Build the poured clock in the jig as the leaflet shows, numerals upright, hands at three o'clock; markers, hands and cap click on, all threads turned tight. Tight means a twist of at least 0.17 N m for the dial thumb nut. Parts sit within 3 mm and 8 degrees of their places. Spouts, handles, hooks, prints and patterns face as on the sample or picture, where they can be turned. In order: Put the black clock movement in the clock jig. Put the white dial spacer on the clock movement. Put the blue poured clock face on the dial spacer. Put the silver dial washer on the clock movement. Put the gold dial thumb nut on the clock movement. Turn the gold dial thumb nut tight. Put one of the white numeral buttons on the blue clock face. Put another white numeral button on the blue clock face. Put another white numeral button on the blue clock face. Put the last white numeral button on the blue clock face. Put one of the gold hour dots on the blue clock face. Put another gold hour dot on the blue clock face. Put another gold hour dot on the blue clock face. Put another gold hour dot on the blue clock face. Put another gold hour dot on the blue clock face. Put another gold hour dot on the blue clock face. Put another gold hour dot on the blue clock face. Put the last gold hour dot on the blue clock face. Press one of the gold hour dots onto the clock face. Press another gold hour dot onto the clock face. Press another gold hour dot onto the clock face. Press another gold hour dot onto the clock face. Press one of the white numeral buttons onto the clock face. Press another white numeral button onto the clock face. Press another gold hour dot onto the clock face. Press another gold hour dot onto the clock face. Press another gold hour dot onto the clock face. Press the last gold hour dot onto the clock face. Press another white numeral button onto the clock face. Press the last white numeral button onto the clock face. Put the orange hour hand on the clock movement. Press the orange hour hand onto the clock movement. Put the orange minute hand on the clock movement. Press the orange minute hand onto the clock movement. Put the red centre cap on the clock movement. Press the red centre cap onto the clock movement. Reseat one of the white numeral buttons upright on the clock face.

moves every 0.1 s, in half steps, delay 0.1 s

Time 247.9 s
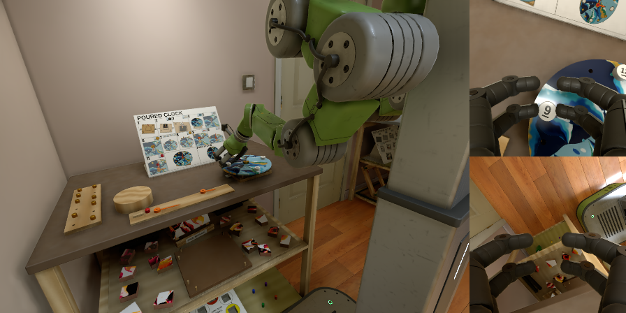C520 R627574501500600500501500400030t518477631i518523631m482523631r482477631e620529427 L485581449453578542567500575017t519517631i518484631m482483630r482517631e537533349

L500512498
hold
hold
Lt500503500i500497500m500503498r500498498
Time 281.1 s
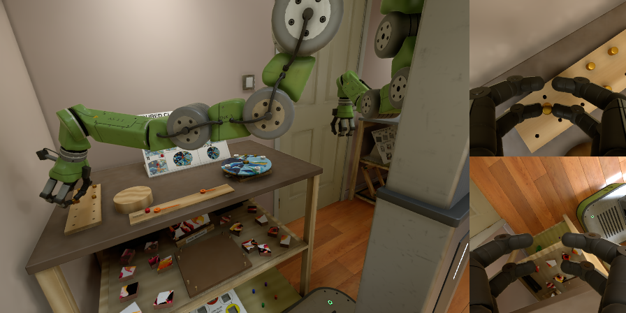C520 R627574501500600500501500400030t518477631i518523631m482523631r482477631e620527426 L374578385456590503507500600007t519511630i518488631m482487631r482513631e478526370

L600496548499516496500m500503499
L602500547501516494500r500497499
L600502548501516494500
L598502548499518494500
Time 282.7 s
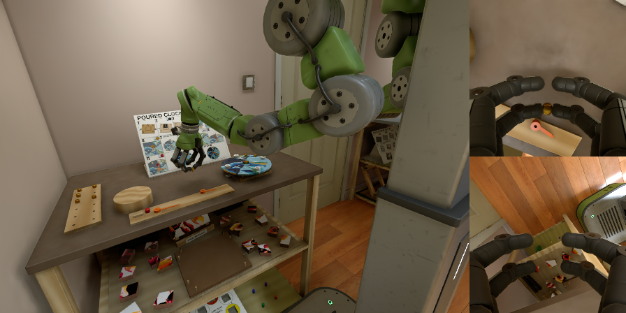C520 R627574501500600500501500400030t518477631i518523631m482523631r482477631e620527426 L456577432483598512562501578007t519512630i518488631m482488631r482513631e521533372

Re500498500 L595502557495530493500m500505498e512508514
L598500550499528496500e517510506
L600498546502530498500r500495497e524508496
L603498539506532501500e527508488
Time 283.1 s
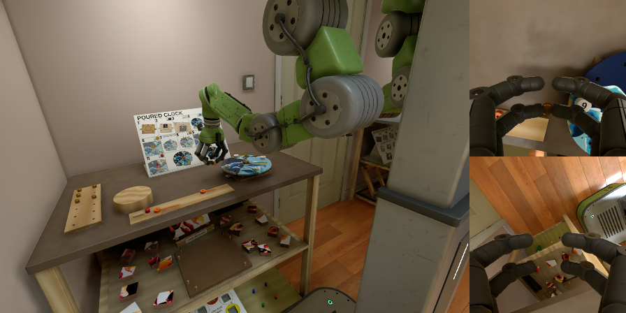C520 R627574501500600500501500400030t518477631i518523631m482523631r482477631e620527426 L476577444489599511577501563007t519512630i518488631m482488631r482512631e524533374

Re500500502 L604498535511532504500e529514477
L607498528515532506500
L607498524517532506500m500505497
L606498523521532505500
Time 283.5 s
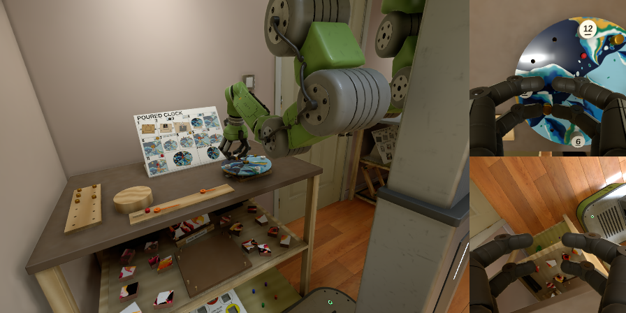C520 R627574501500600500501500400030t518477631i518523631m482523631r482477631e620527426 L499577453489597520590501543007t519512630i518488631m482488631r482512631e530536370

L606498521523532505500
L600500517523530505500
L589504513519528503500m500506497
L560514507512518500500
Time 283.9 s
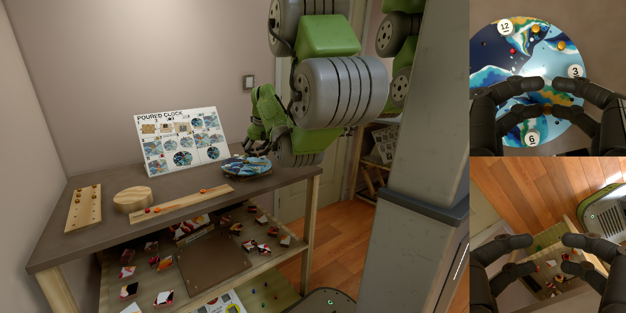C520 R627574501500600500501500400030t518477631i518523631m482523631r482477631e620527426 L521576458491592537598501522007t519512630i518488631m482488631r482512630e534539361

L527520504508508499500
L506514501
hold
hold
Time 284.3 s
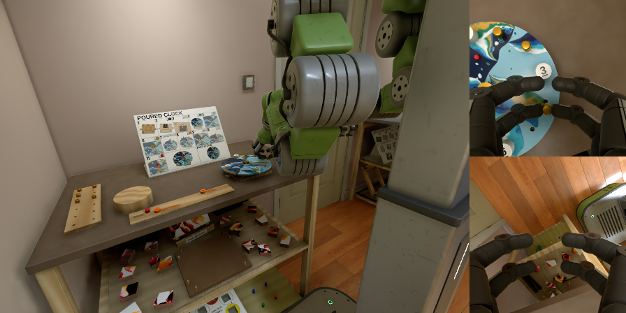C520 R627574501500600500501500400030t518477631i518523631m482523631r482477631e620527426 L530579460494590543599501513007t519512630i518488631m482488631r482512631e534541357

L499500496
hold
L498508500500502500500
L497516505
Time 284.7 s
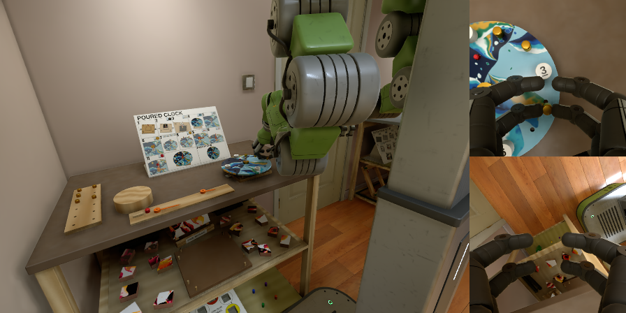C520 R627574501500600500501500400030t518477631i518523631m482523631r482477631e620527426 L530579460494590544599500513007t519512630i518488631m482488631r482512631e534541357

L496516503
L498514500
L500510500500500500500
L500506500
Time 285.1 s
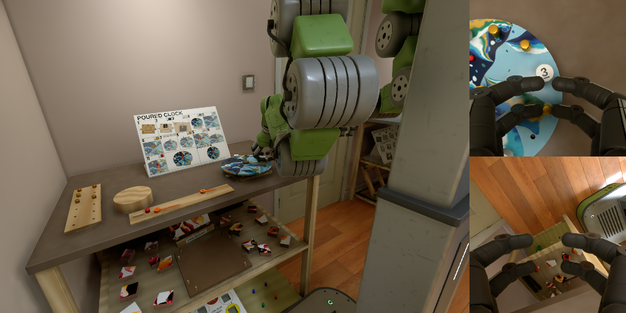C520 R627574501500600500501500400030t518477631i518523631m482523631r482477631e620527426 L529583460494590543599500512007t519512630i518488631m482488631r482512631e534542358

Lm500507498
L500502498
Lr500494498
Lr500494498
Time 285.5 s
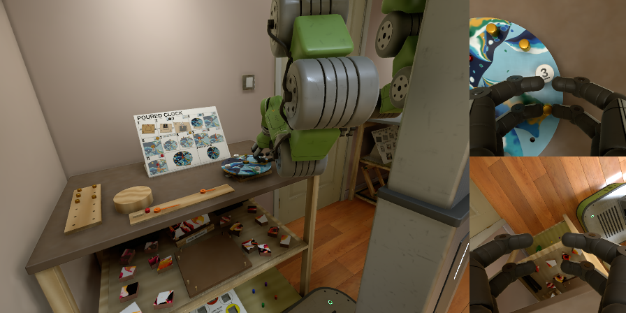C520 R627574501500600500501500400030t518477631i518523631m482523631r482477631e620527426 L529584461494590543599500512007t519512630i518488631m482488631r482512630e534543358

Lt500503500i500497500m500503497r500497498
Lt500508500i500492500m500497497r500503498
Lm500496497r500504498
Lm500495499r500505499
Lm500495501r500505500
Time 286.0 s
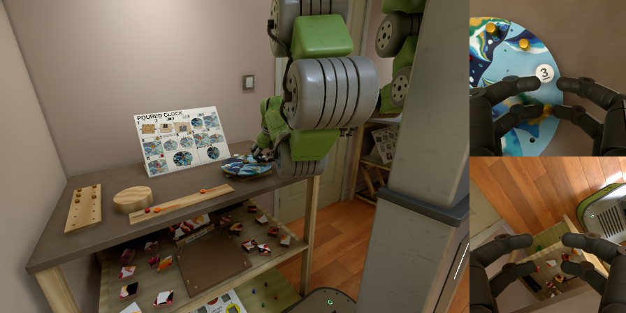C520 R627574501500600500501500400030t518477631i518523631m482523631r482477631e620527426 L529584461494590543599500512016t519516630i518484631m482487629r482514629e534543358

Lm500496502r500504501
L502496498m500497502r500502501
L502486498r500501501
L500472498
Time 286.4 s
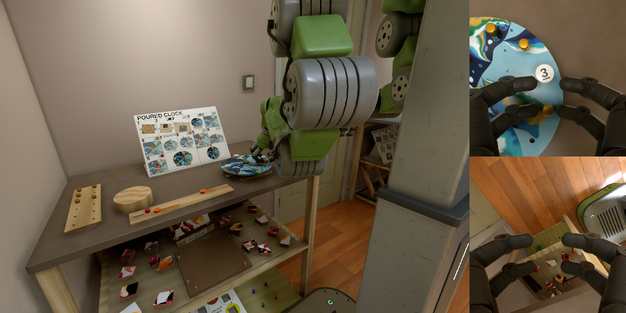C520 R627574501500600500501500400030t518477631i518523631m482523631r482477631e620527426 L529584461494590543599500512023t519520630i518481631m482481630r482519630e534543358

L491458495498498500500r500500501
L481452493496494501500
L449466485494486499500e500490514
L418486476488478498500e498494516
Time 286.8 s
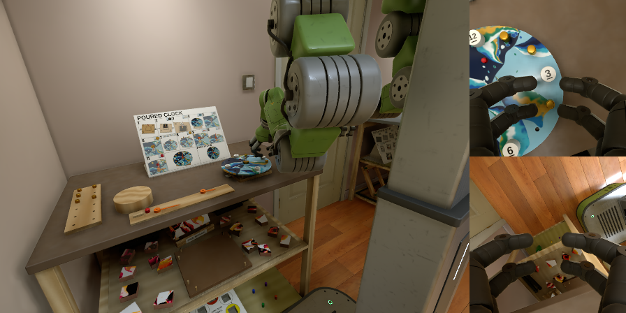C520 R627574501500600500501500400030t518477631i518523631m482523631r482477631e620527426 L528577460494590543599500514023t519520630i518480631m482481630r482520630e534540359

L403498472485474496500
L399500471483472496500
L398502469485472496500
L400500468487474496500
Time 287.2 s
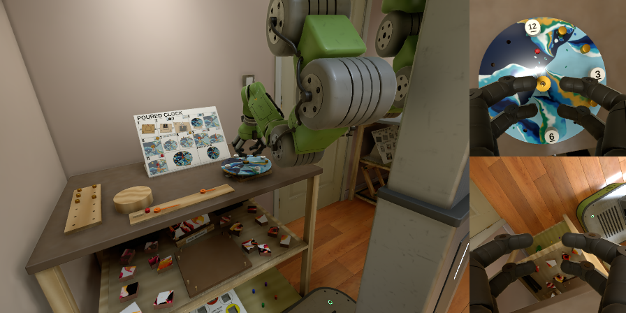C520 R627574501500600500501500400030t518477631i518523631m482523631r482477631e620527426 L507575454490595531595500532023t519520630i518480631m482481630r482519631e533538364

L400502468487474496500
L400504468490474498500
L400506468494476499500
L400506468498478500500
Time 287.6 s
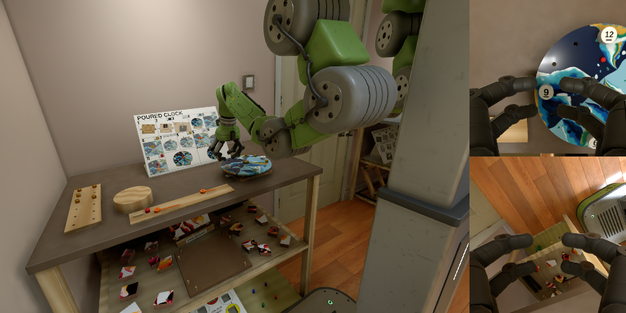C520 R627574501500600500501500400030t518477631i518523631m482523631r482477631e620527426 L485576448489597520587500550023t519520630i518480631m482481630r482519631e528535370

Re500498500 L400506468500480502500e470508517
L400508468503480504500e470510515
L400510468507480507500e471510508
Re500502502 L402512468509482509500e474514504
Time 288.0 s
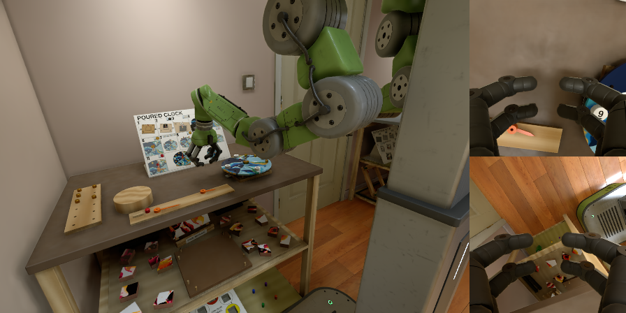C520 R627574501500600500501500400030t518477631i518523631m482523631r482477631e620527426 L466577442487597518579500561023t519520630i518480631m482481630r482519631e522536374

L402512468510484513500
L403510470510486515500
L403508470510486513500
L400506468510486513500
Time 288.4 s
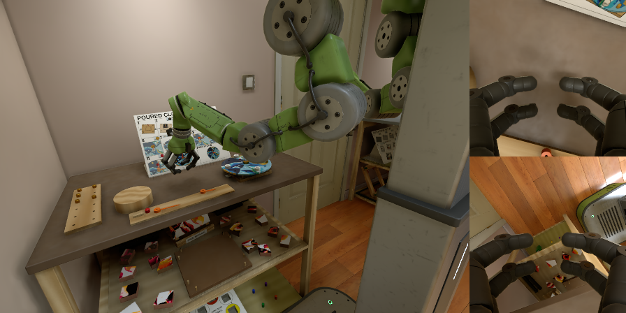C520 R627574501500600500501500400030t518477631i518523631m482523631r482477631e620527426 L442580434477595522570500572023t519520630i518480631m482481630r482519631e515538374

L400504468508484513500
L400500468508484513500
L403496470508486511500
L403494470506486511500
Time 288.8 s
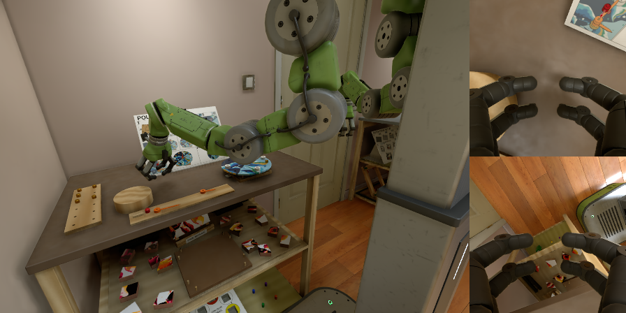C520 R627574501500600500501500400030t518477631i518523631m482523631r482477631e620527426 L420581427468591525561500579023t519520630i518480631m482481630r482519631e506538375

L401490470505486509500
L401486470503486510500
L403484470503486510500
L403482470503486508500
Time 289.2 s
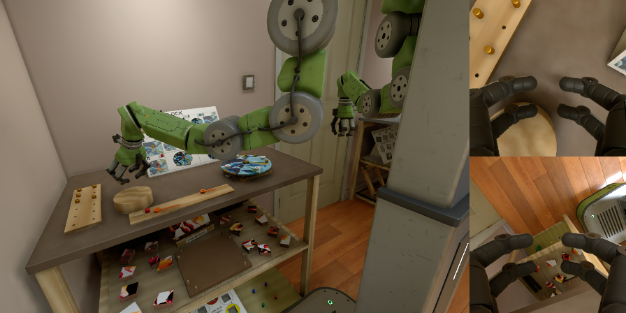C520 R627574501500600500501500400030t518477631i518523631m482523631r482477631e620527426 L401580421461589525553499585023t519520630i518480631m482481630r482519631e494535376

L403482470503484508500
L407484471503486508500
L424502477501488508500
L443518484501492506500
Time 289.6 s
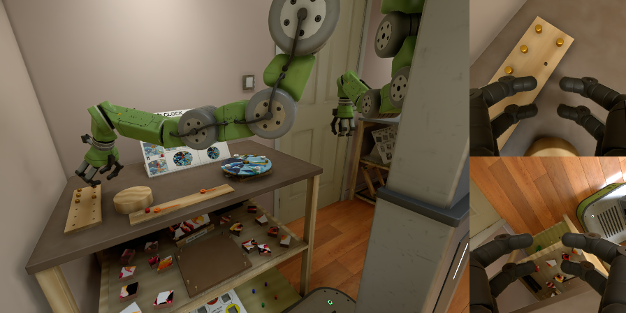C520 R627574501500600500501500400030t518477631i518523631m482523631r482477631e620527426 L377577414454586522543500590023t519520630i518480631m482481630r482519631e479527377

L469526493501496504500
L490524498501498504500
L502516502
hold
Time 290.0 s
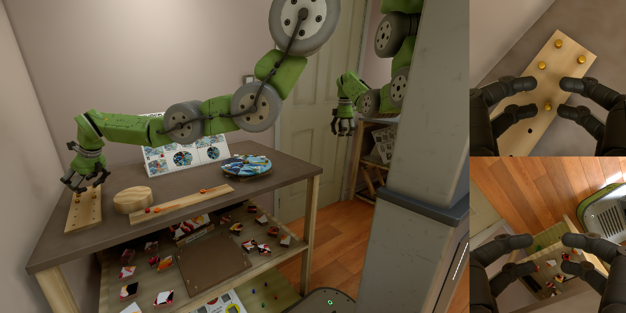C520 R627574501500600500501500400030t518477631i518523631m482523631r482477631e620527426 L368582411452585520539500592023t519520630i518480631m482481630r482519631e473525377

L502498502
hold
L502500500
L504510499
